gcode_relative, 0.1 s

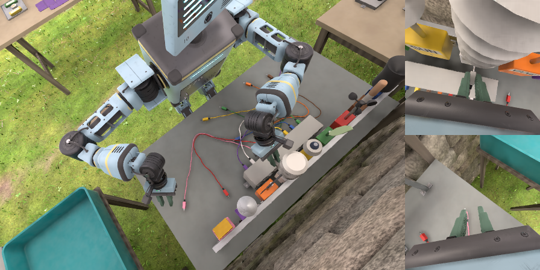R 443 -468 138, 38 -31 -87, -63 -78 0, 26. L 601 -45 188, 50 1 -86, 1 -100 -1, 13. Base. Camera 681 -303 972, -40 14 -90, 61 78 -16

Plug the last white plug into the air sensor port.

T2 G91 G1 X2.7 Y0.4 Z-0.9 A0.0 B0.0 C0.0 S0.0
